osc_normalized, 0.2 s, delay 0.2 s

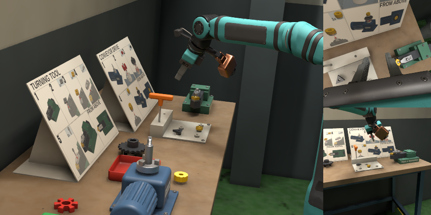R 626 -339 192, 45 -28 -85, -2 -95 30, 40. Camera 85 1523 643, 30 -91 -29, -94 -33 7

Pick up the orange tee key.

[0.024, 0.196, -0.019, 0.107, 0.180, 0.041, 0.19]
